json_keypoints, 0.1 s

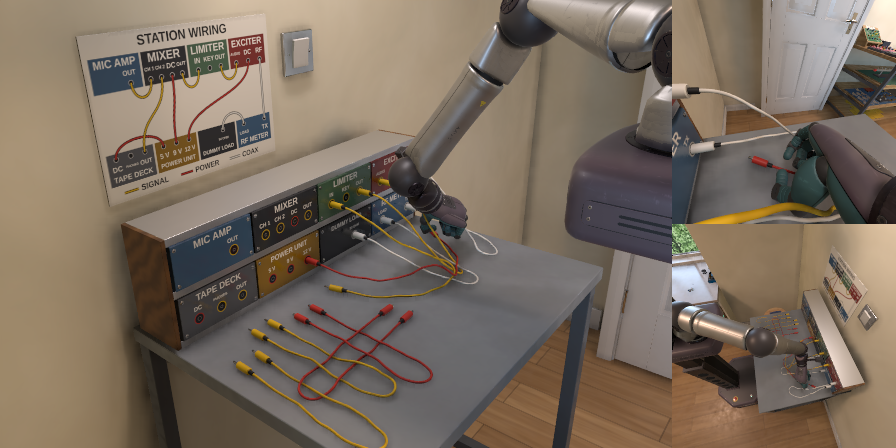R 557 -270 27, 37 -26 -89, -58 -81 0, 6, tips 18 32 107, 18 63 108, 6 43 74, -10 40 66, -22 40 59. Base. Camera -76 785 594, 61 -68 -41, -76 -65 -3
{"arm": {"points": [513.2, -238.8, 133.6, 565.0, -259.8, 26.6, 549.8, -281.1, 26.6], "thumb": [17.8, 31.8, 106.7], "index": [17.7, 62.8, 108.2], "middle": [5.8, 43.1, 73.9], "ring": [-9.6, 39.9, 66.3], "little": [-21.7, 39.5, 59.1]}, "base": [0.0, 0.0, 0.000]}

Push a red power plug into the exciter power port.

{"arm": {"points": [516.0, -241.6, 131.2, 567.8, -262.4, 24.2, 552.5, -283.8, 24.2], "thumb": [17.7, 31.3, 106.7], "index": [18.0, 62.5, 108.2], "middle": [5.7, 43.2, 73.9], "ring": [-9.7, 39.8, 66.3], "little": [-21.3, 39.7, 58.7]}}
